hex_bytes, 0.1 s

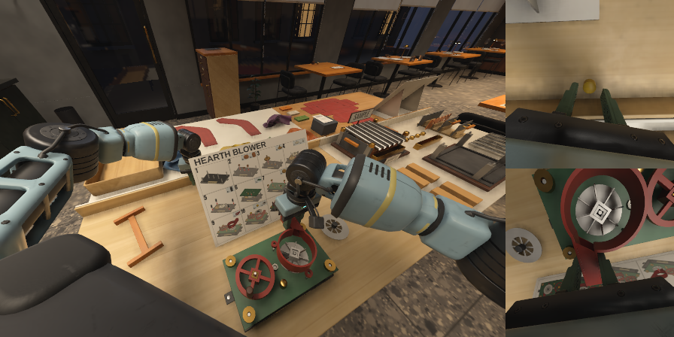R 116 449 274, 0 100 -1, -91 0 -42, 28. L -233 526 523, 0 100 0, -98 0 -18, 40. Base. Camera 560, 0 65 76, 100 0 0

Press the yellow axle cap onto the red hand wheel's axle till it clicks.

804807838800800800FFF8007FC839800800800A1F800800800
